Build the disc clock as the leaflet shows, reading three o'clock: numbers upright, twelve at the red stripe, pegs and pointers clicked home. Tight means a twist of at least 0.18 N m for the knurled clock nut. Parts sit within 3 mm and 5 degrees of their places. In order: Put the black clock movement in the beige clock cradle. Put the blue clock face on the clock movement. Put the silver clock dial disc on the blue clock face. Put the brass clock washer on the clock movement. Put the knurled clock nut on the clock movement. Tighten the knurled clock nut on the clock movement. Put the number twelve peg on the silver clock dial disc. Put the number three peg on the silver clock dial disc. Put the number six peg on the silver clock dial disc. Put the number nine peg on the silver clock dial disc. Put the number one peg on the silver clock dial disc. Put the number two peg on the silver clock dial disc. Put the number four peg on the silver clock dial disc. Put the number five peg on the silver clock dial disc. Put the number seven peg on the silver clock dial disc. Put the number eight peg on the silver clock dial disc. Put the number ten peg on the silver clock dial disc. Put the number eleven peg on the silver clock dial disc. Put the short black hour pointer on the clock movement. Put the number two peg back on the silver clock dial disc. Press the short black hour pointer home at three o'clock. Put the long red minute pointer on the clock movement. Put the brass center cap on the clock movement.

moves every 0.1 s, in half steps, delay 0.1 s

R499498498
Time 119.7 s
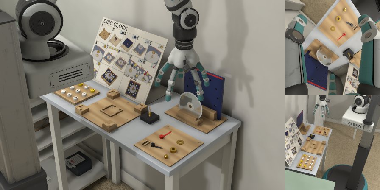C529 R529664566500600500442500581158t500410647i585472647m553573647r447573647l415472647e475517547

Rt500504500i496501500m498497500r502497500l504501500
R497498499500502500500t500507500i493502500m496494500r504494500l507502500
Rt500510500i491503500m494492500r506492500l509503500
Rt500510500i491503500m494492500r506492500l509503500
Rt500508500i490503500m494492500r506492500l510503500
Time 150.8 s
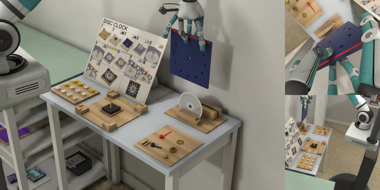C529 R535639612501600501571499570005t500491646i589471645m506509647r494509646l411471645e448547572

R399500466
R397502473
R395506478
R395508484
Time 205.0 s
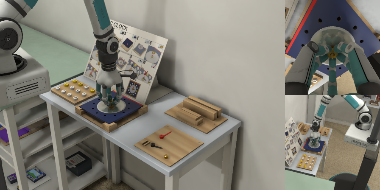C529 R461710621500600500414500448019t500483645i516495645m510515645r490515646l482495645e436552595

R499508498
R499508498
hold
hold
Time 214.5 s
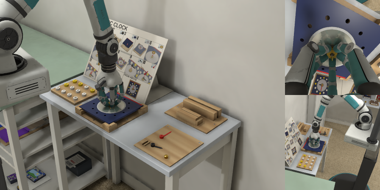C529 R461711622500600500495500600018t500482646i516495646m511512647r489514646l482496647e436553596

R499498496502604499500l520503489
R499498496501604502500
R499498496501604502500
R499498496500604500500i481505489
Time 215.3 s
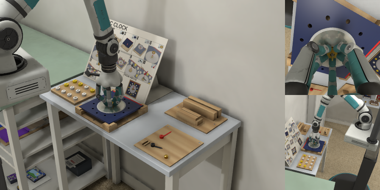C529 R461711622500600500600500506018t500482646i517494647m511513647r490514646l482495647e436553596

R499498496500604500500
R499498496500604500500
R499498496500604500500
R499498496500604500500
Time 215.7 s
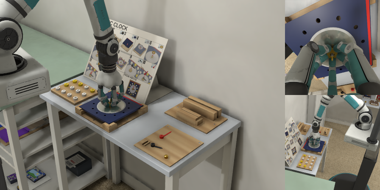C529 R461711622500600500575500434018t500482646i517494647m511512647r490514646l482495647e436553596

R499498498500602500500
R499498498502602499500
R499498498502604499500
R499498498500604500500
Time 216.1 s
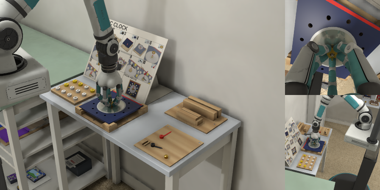C529 R461711621500600500508500400018t500482646i517494647m511512647r490513646l482495647e436553596

R499498498500604500500
R499498498500590500500
R499498498500552500500
hold
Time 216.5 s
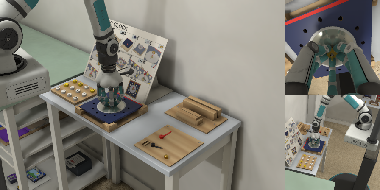C529 R461711621500600500449500414018t500482646i517494647m511512647r490513646l482495647e436553596

Rt500513493i481503489r513486490l520502489
hold
Rt500509495i487502493m491491493r508491493l514501493
Rt500502499i497501499m498498499r502498499l503501499
R499498498500498500500t500499500i500501500m500501500r500501500l499500500
Ri501500500r500501500
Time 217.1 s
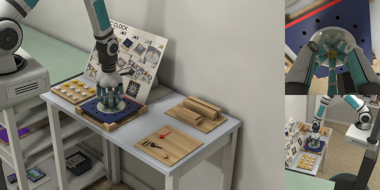C529 R461711622500600500449500414020t500481646i518494647m512513647r489514646l482494647e436553596

R499498498502484499500m500500499r500501499l500500499
R499498498502446499500t500499499i500500499m500501499r500501499l499500499
R501498497500412500500t500496499i503499499m502503499r498503499l497499499
R501498497500396500500t500495500i503498499r498503500l496499500
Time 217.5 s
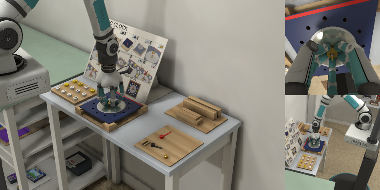C529 R461711622500600500483500401025t500479646i519494647m512515646r488516646l480494646e436553596

R499500498500394500500t500497500m502502500
R499500496500396500500t500500501i502499500m502503500
R499498496500396500500m501502500l500499500
R499498498500394500500m500502500r499501500
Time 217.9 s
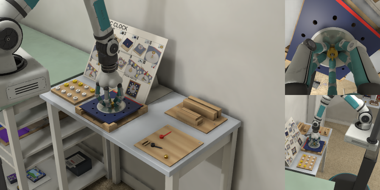C529 R461711621500600500558500419030t500476647i522492646m515518646r486518646l477493646e436553596

R499498498500394500500
R499498498500394500500
R499498498500394500500
R499498498500396500500
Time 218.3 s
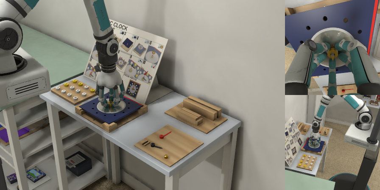C529 R461711622500600500599500485031t500477647i522492646m514519646r486519646l477492646e436553596

R501498497500396500500
R501498497500394500500
R499498498500394500500
R499498496500396500500
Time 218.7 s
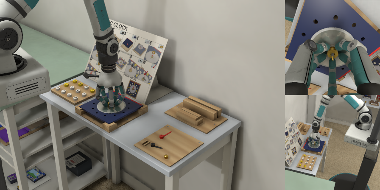C529 R461711622500600500580500560031t500477647i523492646m514519646r486519646l477492646e436553596

R499498496500396500500
R499498498500394500500
R499498498500394500500
R499498498500394500500
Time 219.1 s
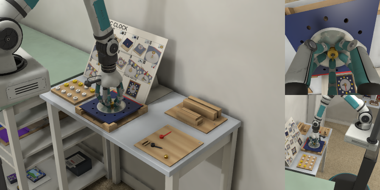C529 R461711622500600500513500599031t500477647i523492646m514519646r486519646l477492646e436553596

R499498498500394500500
R499498498500396500500
R499498498500396500500
R501498497500394500500
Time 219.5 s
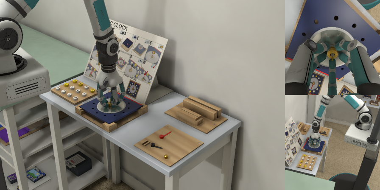C529 R461711622500600500439500579031t500477647i523492646m514519646r486519646l477492646e436553596

R501498497500394500500
R499500496500396500500
R499500496500396500500
R499498498500394500500
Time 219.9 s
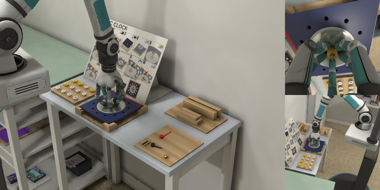C529 R461711621500600500401500512031t500477647i523492646m514519646r486519646l477492646e436553596

R499498498502394499500
R499498498502400499500
R499498498500434500500
hold
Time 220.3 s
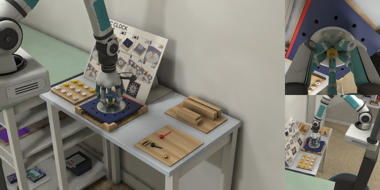C529 R461711622500600500415500447031t500477647i523492646m514519646r486519646l477492646e436553596

hold
hold
Rt500504499i498501500m498498500r501499500l502501500
R501498496500502500500t500505499i496502500m497497500r503496500l504502500
Rt500505500r505493500
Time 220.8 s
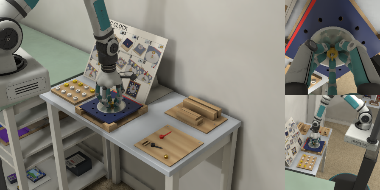C529 R461711622500600500416500446027t500480646i521493646m513518646r486518646l479493646e436553596

R499498498500510500500t500504500i496502500m497496500r503497500l504501500
R499498498502546499500t500498500i496502500m498496500r500501500l505501500
R499498498502582499500i495501500m498496500
R499498498500600500500t500505498i495502497m497496497r504493497l505502497
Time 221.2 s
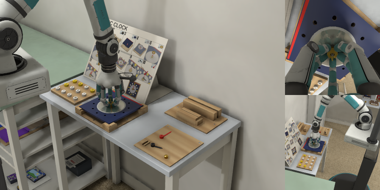C529 R461711622500600500403500476024t500480646i518494647m511515647r488517647l482494647e436553596

R499500498500604500500t500511496i488504493m492490493r509487493l512504493
R499500498500604500500t500515493i482507488m489486488r512482489l519505488
R499498498500604500500
R499498498500604500500r511484489
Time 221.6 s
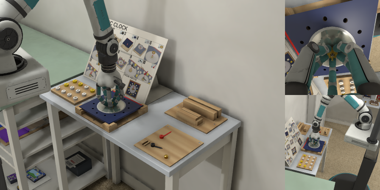C529 R461711622500600500414500552019t500483646i516493646m511513646r489515646l483496646e436553596

R499498498500602500500i484508489m489487490
R501498497500602500500
R501498497500604500500
R499498498502604499500i485508490r512485489l517503490
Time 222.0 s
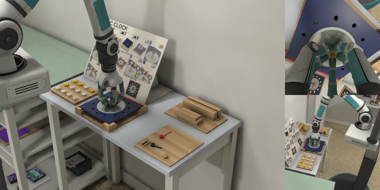C529 R461711622500600500466501594019t500483646i516493646m511513645r489515646l483496646e436553596

R499498496502604499500
R499498496501604502500
R499498498501604502500
R499498498500604500500
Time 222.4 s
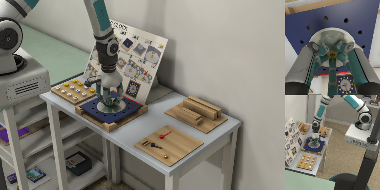C529 R461711622500600500551500586019t500483646i516493646m511513645r490515646l483496646e436553596

R499498496500604500500
R499498496500604500500i485509490l517502490
R499498496500602500500
R499498498502602499500
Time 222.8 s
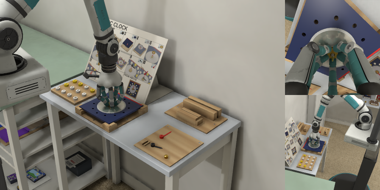C529 R461712622500600499597500526019t500483646i516493646m511513646r490515646l483496646e436553596

R499498498502604499500
R499498496500604500500
R499498496500604500500t500513493i485510491m488488491r512484489l517501491
R499498496500604500500
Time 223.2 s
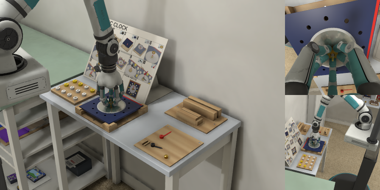C529 R461712622500600500587500450019t500483646i517493646m511514646r490515646l483496646e436553596

R499498496502604499500
R499498496502604499500
R499498496500604500500
R499498496500602500500
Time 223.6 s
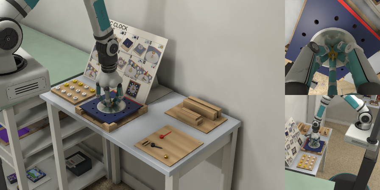C529 R461712622500600500527500404019t500483646i517494646m511514646r490515646l483496646e436553596

R499498496500602500500
R499498496501604502500
R499498496500592500500
R499498496500552500500
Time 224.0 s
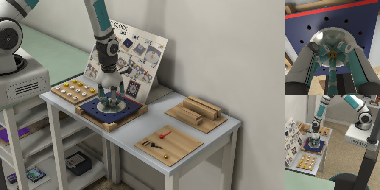C529 R461712622500600500455500411019t500483646i517494646m511514646r490515646l483495646e436553596

R499498496500516500500i484509490r513485488l516502491
hold
hold
Rt500509495i490506494m492492494r509490493l511501495
R499498498500498500500t500502499i497501499m498498499r502497499l503500499
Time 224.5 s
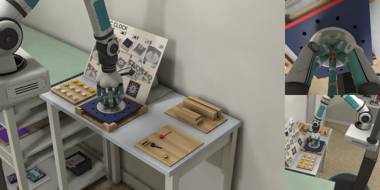C529 R461712622500600500448500414019t500483646i517494646m511514646r490515646l483495646e436553596

R499498498500496500500t500499500i501500500m500501500r500501500l499500500
R499498498500490500500
R499498498500456500500t500499499m500501499r500500499l500500499
R499498498500418500500i501500499m501501499r500500499l499500499
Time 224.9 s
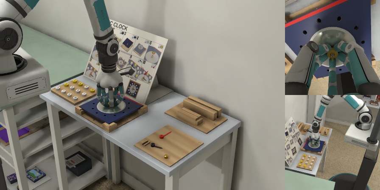C529 R461711622500600500462500407023t500481646i519494647m512516646r488516646l481495646e436553596

R499498498500400500500t500497500i503499500m502502500r498503500l497499500
R499498498500396500500t500497500m503502500r498503500l496499500
R499498498500396500500r499502500l498499500
R501498497500396500500i502499500m501501500l499499500
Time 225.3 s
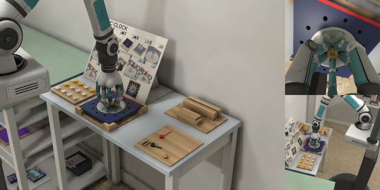C529 R461711622500600499537499407029t500478646i521493647m514518646r487519646l478494646e436553596

R501498497501396502500t500499501i501500500r500501501
R499498498501398502500i501500500m500501501l499499501
R499498496502398499500
R499498498502396499500
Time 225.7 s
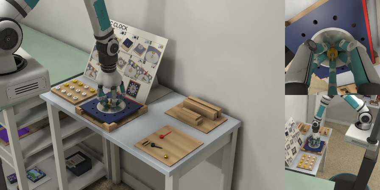C529 R461711622500600500591500460031t500477647i522493647m515519647r486520647l478493647e436553596

R499498498500396500500
R499498498500396500500t500499500
R499498498500396500500
R501498497500396500500r499500500
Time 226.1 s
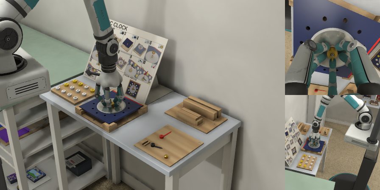C529 R461711622500600500593500536032t500476647i522493647m515519647r486520647l477493647e436553596

R501498497500396500500
R499498496500398500500
R499498496500398500500
R499498498500396500500
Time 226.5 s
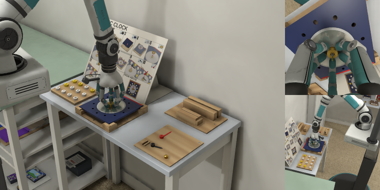C529 R461711621500600500541500591032t500476647i522493647m515519647r486520647l477493647e436553596

R499498498500396500500
R499498498500396500500
R499498498500396500500
R499498498500398500500
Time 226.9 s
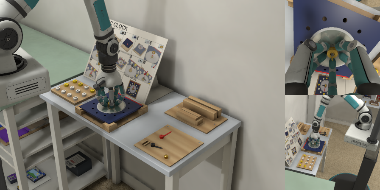C529 R461711622500600500465500594032t500476647i522493647m515519647r486520647l477493647e436553596

R499498498502398499500
R499498498502396499500
R501498496500396500500
R501498496500396500500
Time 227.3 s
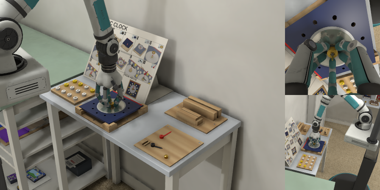C529 R461711622500600500409500542032t500476647i522493647m515519647r486520647l477493647e436553596

R499498498500396500500
R499498498500398500500
R499498498500398500500
R499500498502410499500
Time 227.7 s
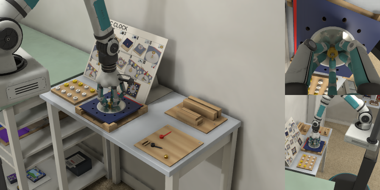C529 R461711622500600500406500466032t500476647i522493647m515519647r486520647l477493647e436553596

R499500498502448499500
hold
R499498496500498500500
hold
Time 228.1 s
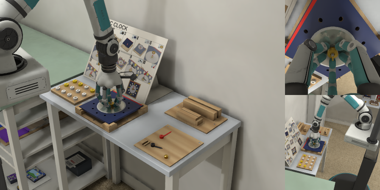C529 R461711621500600500416500446032t500476647i522493647m515519647r486520647l477493647e436553596

Rt500503500i498501500m498498500r502497500l503501500
Rt500506500i495502500m496496500r504495500l505501500
R501498497500502500500l506501500
R501496497500504500500t500506500i495502500m496495500r504495500l506502500
R499498498500516500500t500502499i499500499m499498499r502498499l502501499
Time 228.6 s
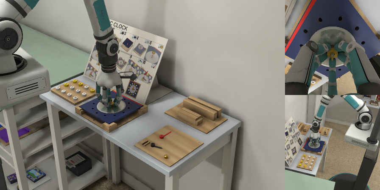C529 R461711621500600500416500446023t500480647i519494647m511516647r488516648l482494647e436553596

R499498498500554500500t500506496i492502495m495492495r506491494l508503495
R499498498500588500500t500511493i485505491m490487490r509485489l515504490
R499498498500604500500t500514492i482507489m488485489r511483488l518505489
R499498498500606500500r510484489
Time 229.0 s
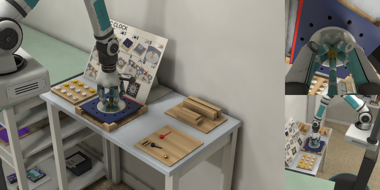C529 R461711622500600500400500490020t500481646i517494646m511514646r491515646l484495646e436553596

R499496498500606500500i484507490
R499496498500606500500m489487490r509484489
R499496496500606500500r509483489
R499498496500606500500
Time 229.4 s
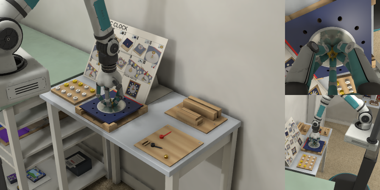C529 R461711622500600500424500565019t500482646i517494646m510514646r491515646l484495646e436553596

R499498498500606500500
R499498498500604500500
R499496496500604500500
R499496496500606500500
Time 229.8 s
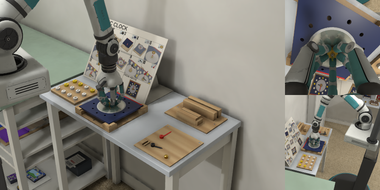C529 R461712622500600500492500600019t500482646i516494646m510514646r490515646l484495646e436553596

R499496498500606500500
R499498498500606500500i485508490m490486490r508483489l517504490
R499498498500606500500
R499496496502606499500
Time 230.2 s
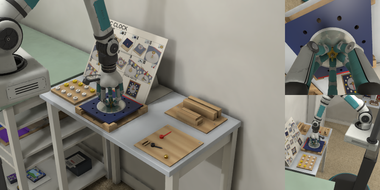C529 R461712622500600500566500575019t500482646i517494645m510514646r490514646l484494646e436553596

R499496496502606499500
R499496498500606500500
R499498498500606500500
R499498498500604500500i484506491m492485490l516506490
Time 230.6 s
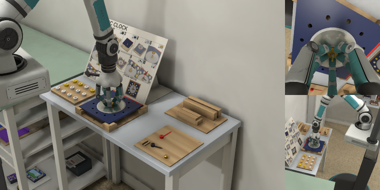C529 R461711622500600500600500505019t500482646i517495645m509515646r489514646l484494646e436553596

R499498496500604500500
R499496496502606499500
R499496498502606499500
R501496497500606500500
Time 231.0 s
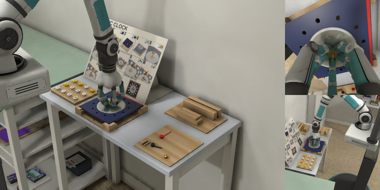C529 R461712622500600500574500433019t500482646i517495646m510514646r490514646l484494646e436553596

R501498497500606500500
R499498498500606500500
R499496498502606499500
R499496496502606499500
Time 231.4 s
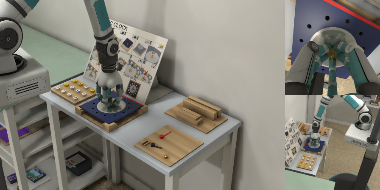C529 R461712622500600500504500400019t500482646i517495646m510514646r490514646l484494646e436553596

R499496496500600500500
R499498498500566500500
R499498498
R499496498500504500500
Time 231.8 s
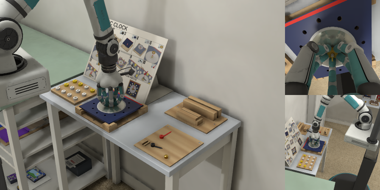C529 R461712622500600500447500415019t500482646i517495646m510514646r490514646l484494646e436553596

hold
Rt500511494i487504493m494488493r507487492l513505492
R499496498500498500500t500504498i495502497m498495497r503495497l505502497
Rt500499500i501500500m500501500r500501500l499500500
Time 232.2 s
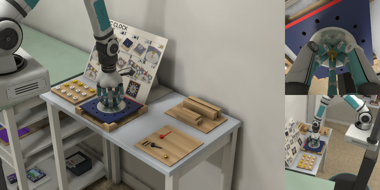C529 R461712622500600500447500415020t500481646i517494646m510514646r489514646l483494646e436553596

R499496498500498500500
R499496496500492500500t500499500m500500499r499500500
R499498496500458500500i500500499m500500499r499500499l500500499
R499498498500420500500t500498499i502499499m502502499r498501499l498499499
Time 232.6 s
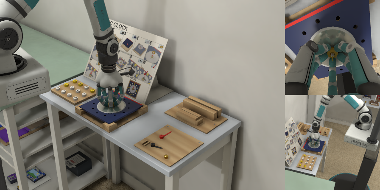C529 R461711622500600500453500411024t500479647i519494646m511516646r488516647l482493646e436553596

R499498498500400500500t500497500i503499500r498502500l497499500
R501498497500396500500t500498500i503499500m503502500r499502500l497499500
R501498497500396500500m501501500r499502500l498500500
R499498498501396502500m501501501r499502500
